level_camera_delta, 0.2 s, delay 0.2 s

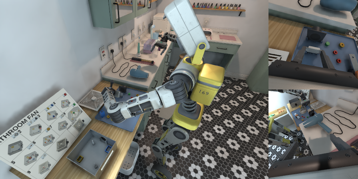R 226 533 1225, -55 57 -61, -74 0 67, 110. L -136 717 799, 28 67 69, 93 0 -38, 51. Base. Camera 773, 0 64 76, 100 0 0

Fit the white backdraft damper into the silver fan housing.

L501436498500500500490 B500500500
